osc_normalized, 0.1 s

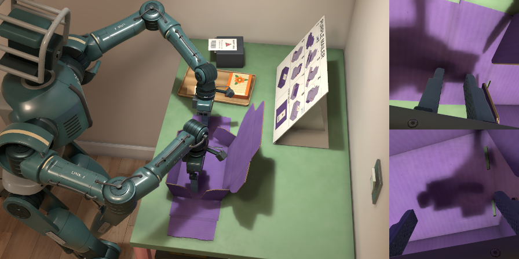R 515 -57 47, 0 2 -100, -1 -100 -2, 106. L 506 181 34, 0 -21 -98, 0 -98 21, 28. Base. Camera 713 -1127 1391, -13 68 -72, 99 15 -3

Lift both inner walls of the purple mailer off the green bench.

[0.004, -0.016, 0.067, 0.007, 0.003, -0.005, -0.30, 0.004, 0.061, 0.004, 0.033, -0.001, 0.001, 0.22, 0.000, 0.000, 0.000]
